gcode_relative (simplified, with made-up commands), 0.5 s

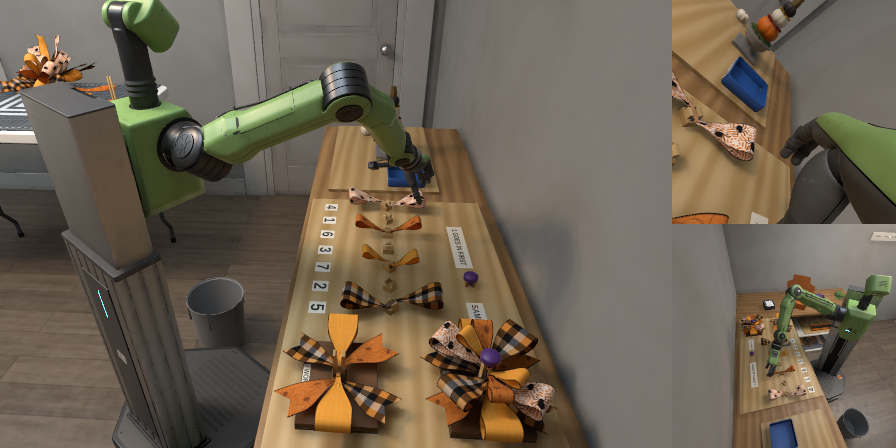R 586 -416 965, 26 -25 -93, 91 39 15, 82, tips 15 -1 124, 24 95 125, 6 95 125, -10 40 66. Base. Camera -444 -996 1593, 63 55 -54, 66 -75 0

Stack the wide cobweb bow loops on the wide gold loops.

G91 G1 X-0.3 Y-1.1 Z0.2 A0.0 B0.0 C0.0 S81.6
M100 (base) 0.0 0.0 9.3
